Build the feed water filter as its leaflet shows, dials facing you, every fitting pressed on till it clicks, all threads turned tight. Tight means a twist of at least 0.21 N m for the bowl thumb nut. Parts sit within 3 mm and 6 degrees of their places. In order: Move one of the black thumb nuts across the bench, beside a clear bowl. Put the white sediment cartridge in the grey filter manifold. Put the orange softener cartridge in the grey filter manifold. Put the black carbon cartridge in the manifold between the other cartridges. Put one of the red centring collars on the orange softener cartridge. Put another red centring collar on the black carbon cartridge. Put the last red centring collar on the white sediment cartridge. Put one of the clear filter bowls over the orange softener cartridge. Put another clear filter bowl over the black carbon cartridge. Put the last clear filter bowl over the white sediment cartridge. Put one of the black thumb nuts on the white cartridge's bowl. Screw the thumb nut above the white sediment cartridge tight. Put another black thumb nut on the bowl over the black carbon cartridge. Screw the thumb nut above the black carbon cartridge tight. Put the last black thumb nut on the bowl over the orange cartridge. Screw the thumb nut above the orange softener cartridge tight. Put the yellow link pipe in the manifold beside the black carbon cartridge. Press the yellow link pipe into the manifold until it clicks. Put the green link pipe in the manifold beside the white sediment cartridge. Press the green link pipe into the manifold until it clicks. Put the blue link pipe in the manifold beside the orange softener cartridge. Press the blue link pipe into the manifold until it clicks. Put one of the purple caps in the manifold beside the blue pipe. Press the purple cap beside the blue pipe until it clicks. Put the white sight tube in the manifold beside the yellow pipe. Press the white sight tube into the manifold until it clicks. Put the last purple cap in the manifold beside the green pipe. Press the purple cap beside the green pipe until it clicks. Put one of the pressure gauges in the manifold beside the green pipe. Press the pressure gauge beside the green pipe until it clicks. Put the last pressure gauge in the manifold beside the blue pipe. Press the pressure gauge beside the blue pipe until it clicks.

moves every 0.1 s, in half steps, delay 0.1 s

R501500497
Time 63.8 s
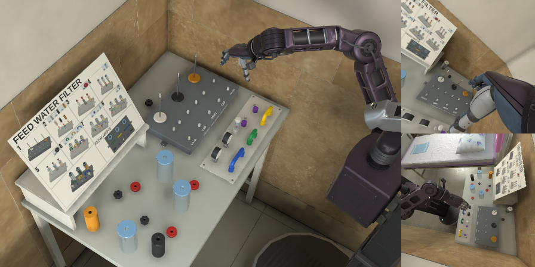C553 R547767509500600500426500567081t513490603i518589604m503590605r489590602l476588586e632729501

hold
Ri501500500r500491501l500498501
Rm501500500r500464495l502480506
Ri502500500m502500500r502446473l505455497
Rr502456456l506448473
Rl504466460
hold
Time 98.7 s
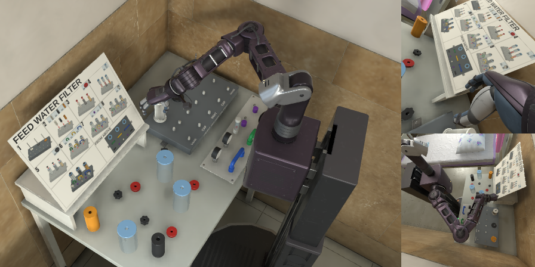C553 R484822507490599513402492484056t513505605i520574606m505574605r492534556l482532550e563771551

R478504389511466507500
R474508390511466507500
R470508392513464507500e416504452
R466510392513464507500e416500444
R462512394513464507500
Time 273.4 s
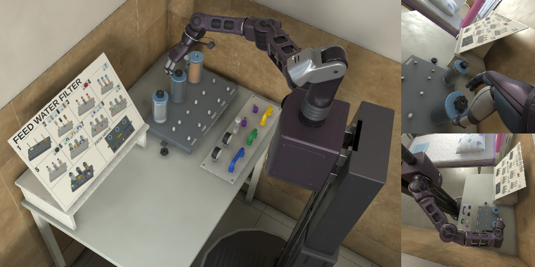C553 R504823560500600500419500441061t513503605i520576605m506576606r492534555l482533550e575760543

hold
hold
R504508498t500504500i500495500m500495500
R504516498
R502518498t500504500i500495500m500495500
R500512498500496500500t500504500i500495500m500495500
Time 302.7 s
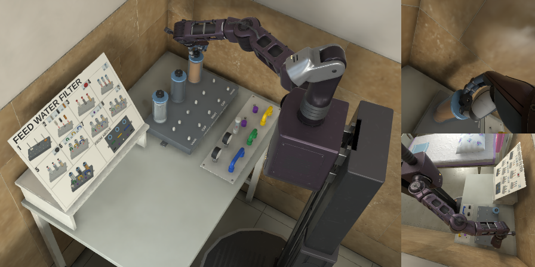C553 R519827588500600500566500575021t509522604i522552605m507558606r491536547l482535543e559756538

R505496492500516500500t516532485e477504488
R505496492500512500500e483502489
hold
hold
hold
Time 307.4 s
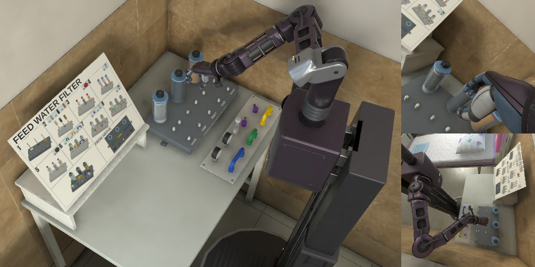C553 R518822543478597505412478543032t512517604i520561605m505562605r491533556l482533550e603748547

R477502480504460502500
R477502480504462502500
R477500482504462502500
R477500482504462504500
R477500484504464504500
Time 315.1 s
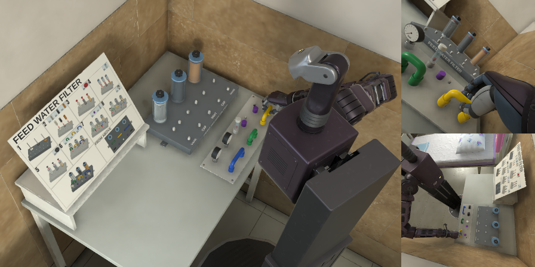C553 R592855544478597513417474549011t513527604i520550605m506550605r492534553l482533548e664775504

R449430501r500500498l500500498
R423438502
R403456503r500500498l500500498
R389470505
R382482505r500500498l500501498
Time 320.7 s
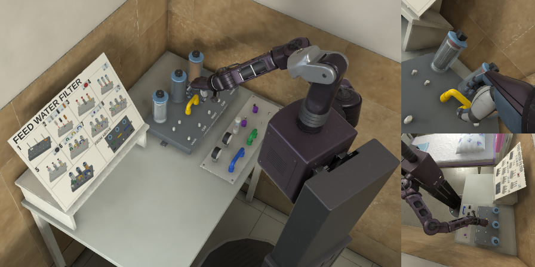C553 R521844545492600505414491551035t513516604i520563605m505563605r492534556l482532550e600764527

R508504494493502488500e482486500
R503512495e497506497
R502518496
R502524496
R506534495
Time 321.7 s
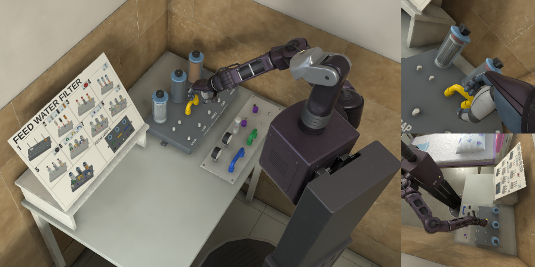C553 R523846545495600502415495552035t513516604i520562604m505563604r492534556l482532550e597763526

Ri500501503
R508528494t500504500i500501502m500500501
R505502496t501516497i500495500m500494499r500500498l500501499
R518482490499498496500t503529491i499487497m500487495l501500498
R548460476505498506500t503531488i498482495m500484494r500500497l501500498
R580450459510500515500t499488503i500503501m500504502r500500501l500500501
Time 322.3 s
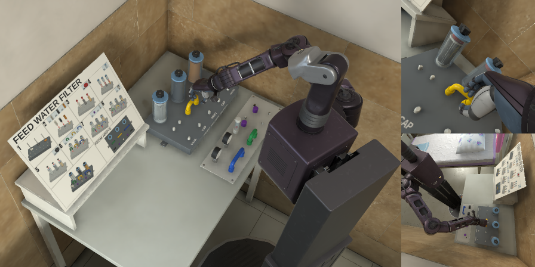C553 R525845544496600501414496551006t514535600i519554603m505554602r492534554l482533548e605761528

R601464446511500517500i501509503e635512499
R604482444509500514500e627514487
R603494442507500512500l500500501e621514476
R602500441506500510500
R603506439505498509500t500499500
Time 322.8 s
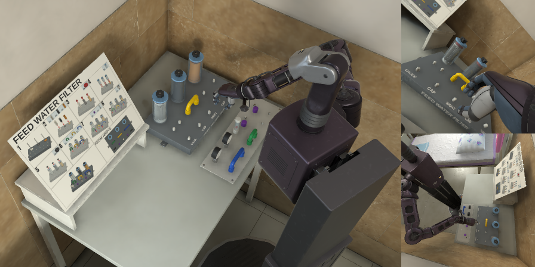C553 R547838533485599509415483551029t512519604i520560605m505560605r492534555l482533550e631764526

R604516441505498509500
R600526442504500507500
R582538452502500506500
R554546468503500503500
R527542482
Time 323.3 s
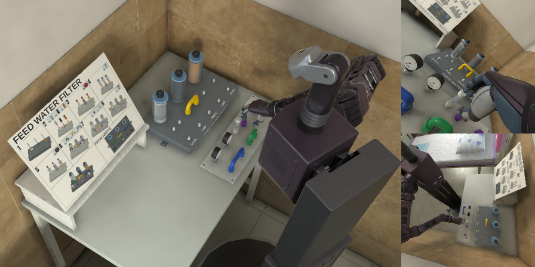C553 R572843519478597513417475549030t513518604i520560605m505560605r492534555l482533550e655768515

R510522494
R502506499
R500500500500500500500
hold
hold
hold
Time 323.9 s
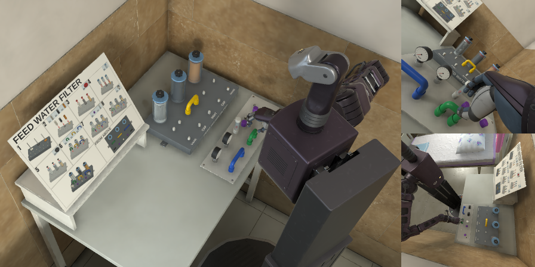C553 R576848517478597513417474549030t513518604i520560605m505560605r492534555l482533550e657770512

hold
R497500500
hold
R497500500
Re497494505
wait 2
R500518500
R500536500
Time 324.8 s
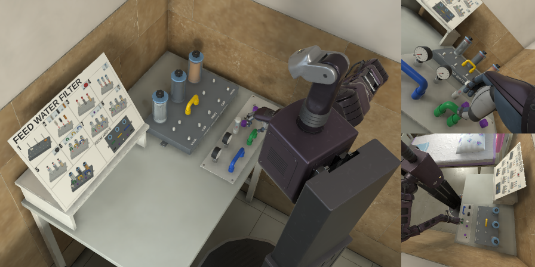C553 R576848517478597513417474549030t513518604i520560605m505560605r492534555l482533550e656770513

R500542500
R499538498
R499524498
R499508498500502500500
hold
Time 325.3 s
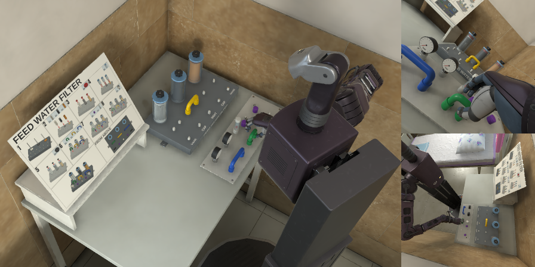C553 R576857517478597513417474549030t513518604i520560605m505560605r492534555l482533550e653775512

hold
hold
Rt500505500i500495500m500495500
hold
Rt500505500i500494500m500495500
Rt500504500i500494500m500495500
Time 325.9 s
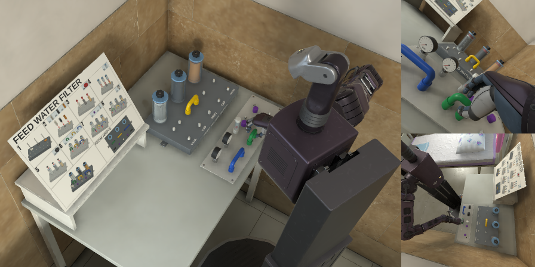C553 R576857517478597513417474550024t513521604i520557606m505557605r492534555l482533550e653775512

Rt500504500i500494500m500495500
Rt500504500i500494500m500495500
Rt500504500i500494500m500495500
Rt500499500i500499500m500495500
Rt500504499i500497499m500498499
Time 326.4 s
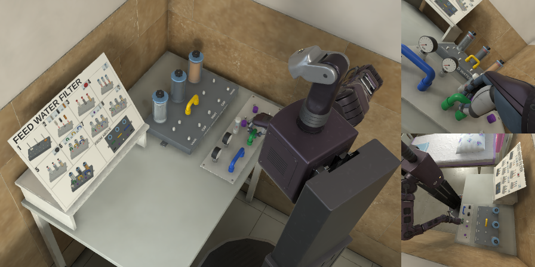C553 R576857517478597513417474550013t513525605i520550606m505551606r492534555l482533550e653775512

Rt501510497i499495498m500497498r499500499l500500499
Rt502516495i499493497m500496497r500500497l501500498
Rm500495497
R499484498i499492497m500494497l501500498
R499458498t501514496r500500498l500500498
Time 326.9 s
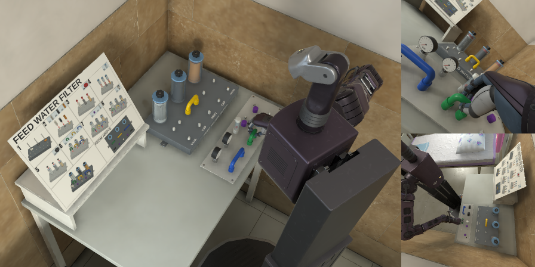C553 R576857517478597513417474550011t513526604i520549605m505550605r492534553l482533548e653775512

R493428498r500500498
R482406494r500500498l500500498
R463400490e501456517
R439412483r500500498l500501498e471476527
R413438484
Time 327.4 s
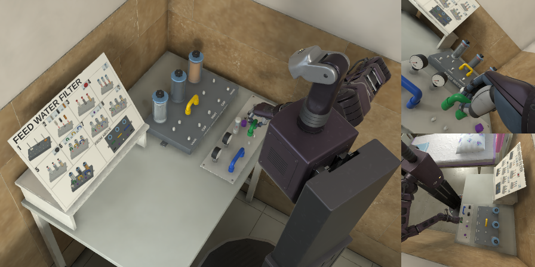C553 R573839516478597514417474550010t512526604i521549605m506550605r492534550l482533546e657766514

R394468489
R384490498t502514496r499501498l500501499
R383502507e390526530
R384508511e389520523
R385510516e392516515
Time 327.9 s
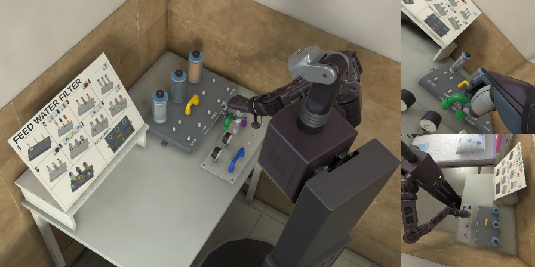C553 R547831515478597513417474550010t513526604i521549605m506550605r492534548l482534544e635770523

R386512520e396516507
R386514523r500501499l500501499e398512500
R389520523e401512491
R393524525t503515495e402514483
R407532520e415518477
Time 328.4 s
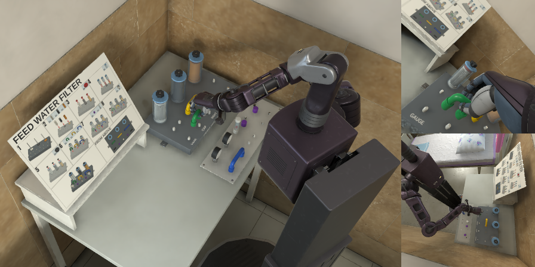C553 R519835520478597513417474550010t513526604i521549605m506550605r491535547l482535543e607774524

R435538516e438520476
R464532507
R486518502
hold
hold
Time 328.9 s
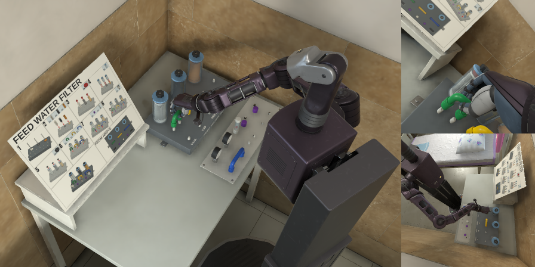C553 R503843524478597513417474550010t513526604i521549605m506550605r491535547l482536543e593778519

hold
hold
hold
R503500497
hold
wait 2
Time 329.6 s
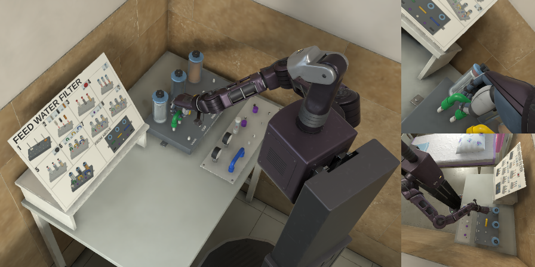C553 R504843524478597513417474550010t513526604i521549605m506550605r491535547l482536543e594778519

R497504497499502498500
R497510497496504495500
R497518497
R499520498
R500524497500502500500
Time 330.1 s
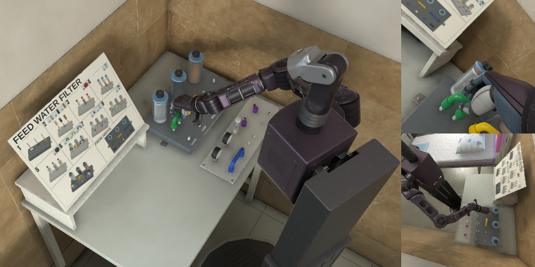C553 R504845524480597512418477552010t513526604i521549605m506550605r491535547l482536543e592779519

R500522497
R500514497
hold
R499500498
hold
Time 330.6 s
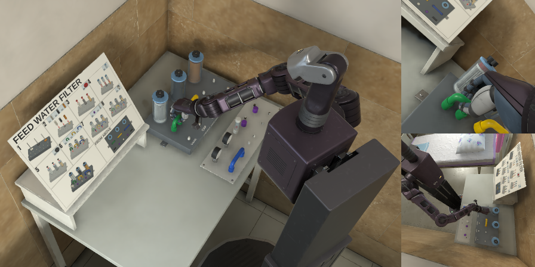C553 R504849524480597512418477553010t513526604i521549605m506550605r491535547l482536543e592782517

hold
Rt501507498i499496499m499497499
Rt500499500i500499500m500499500
Rt500498500i500502500m500502500
Rt500496500i500504500m501504500
Rt500491500i500513500m500512500r500500501l500500501
Rt500490500i499513500m500512500r500499503l500498504
Rt500494500i499509500m499508500r500499506l500499503
Rl501498504
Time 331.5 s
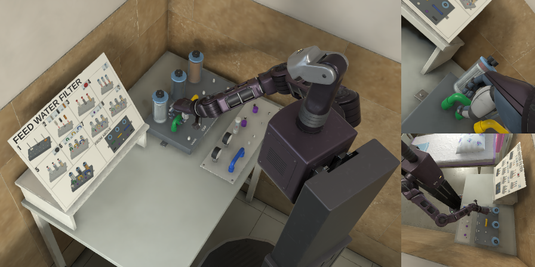C553 R504849524480597512418477553030t513518605i521560606m506560605r492535548l481535544e592782517

Rl500500502
Rr500500502
Rr500500502l500500501
Rl500500501
R500486497r500500502
R502468496500500497500l500500501
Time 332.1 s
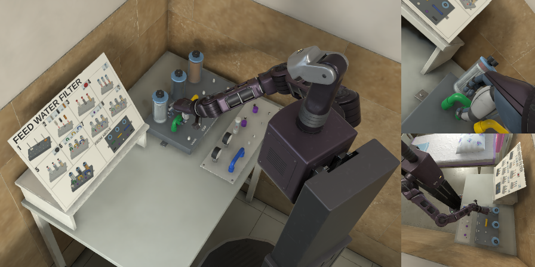C553 R504849524480597512418477553035t513515605i520563606m505562605r492534554l481534548e592782517

R508462494495498491500
R514478488488496479500l501499502
R518492485485496473500e480450517
R518498485485496473500l501500501
R514502488489496481500
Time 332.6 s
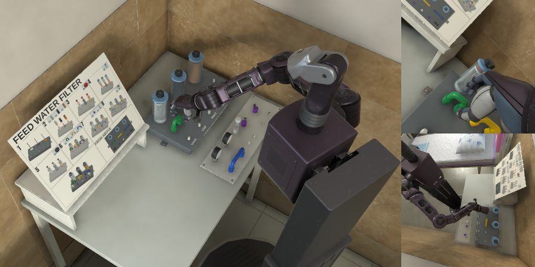C553 R507844522493600504415492552035t513515605i520563606m505562605r492534556l482533550e590773521

R506508492
R502516496497500497500
R502522496l500499500
R506528495
R509542492
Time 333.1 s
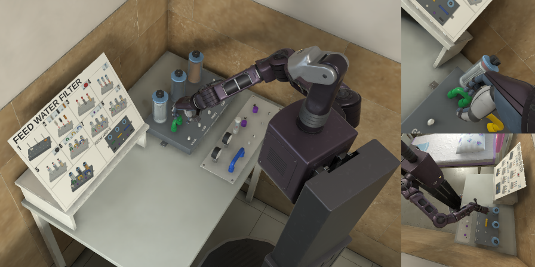C553 R509846521499600500414499551035t513515605i520562605m505562605r492534556l482533550e588771521

R510546494
R509546495
Ri501498501
hold
Ri501497501
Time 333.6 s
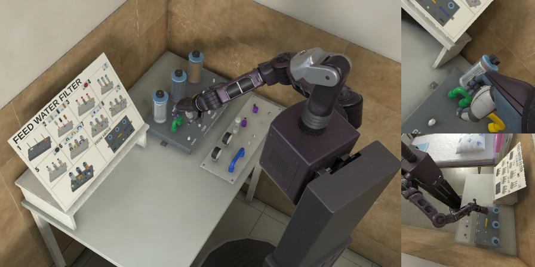C553 R509846521495600502414495551035t513515605i519564604m505561605r492534556l482533550e590773520

R506538495t500503500i501496501m500499500
R505518496t500508499i500498501m500497500r500500499l500500499
R508494494t501520495i500492500m500492498r500500497l500500498e496478508
R532478479500500494500t502529489i499485497m500486495l501500498e527480517
R562468461505500503500t499494501i500496500m500502501r500500501l500500501e561488522
R587472445506500510500r500500502e584504519
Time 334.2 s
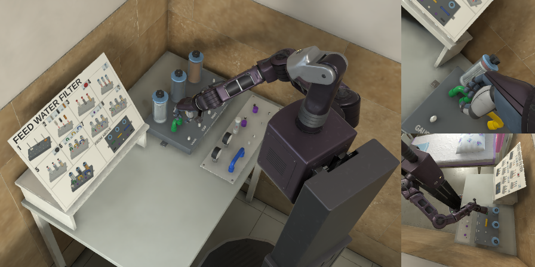C553 R511845519498600501414498551009t514533600i519557604m505554603r492534553l482533549e592771522

R599484438506498510500i501507502l500500501
R599494438506500510500m500504501
R598498439507500512500
R596502437507500512500e589530485
R599506438507500512500e587528479
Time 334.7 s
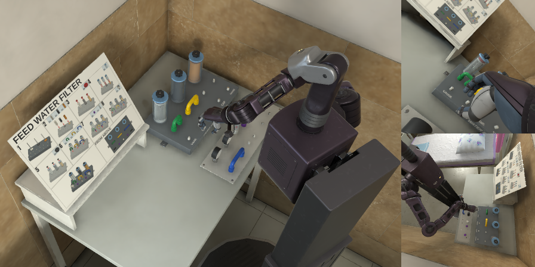C553 R534841506489599507415487550030t512518604i520560605m505560605r492534555l482532550e614776524

R598514439507500512500e586530472
R592522441507500512500e581530469
R571532454505498509500
R545536470502498506500
R520528483
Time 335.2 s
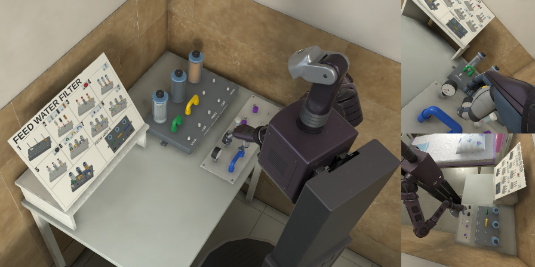C553 R557845492479597513416475549031t512518604i520560605m505561605r492534555l482532550e633783517

hold
hold
hold
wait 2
R498500501
R497500503
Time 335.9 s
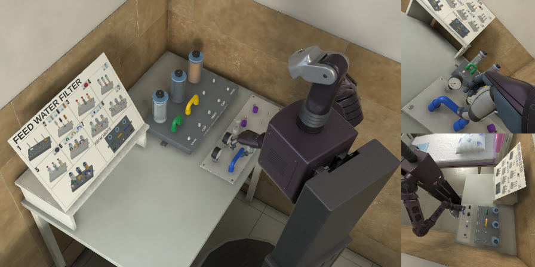C553 R560848490477597513416474548031t512518604i520560605m505561605r492534555l482532550e636785515

hold
hold
hold
R500518497500502500500
R502536499500504500500
